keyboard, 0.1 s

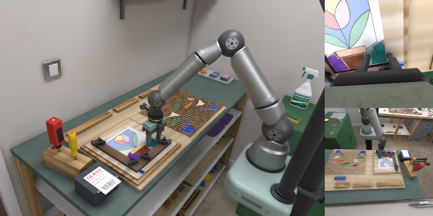R 19 714 896, 0 100 0, 67 0 74, 54. Base. Camera 762, 4 51 86, 100 -8 0

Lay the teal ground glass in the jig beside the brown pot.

> r2 z8
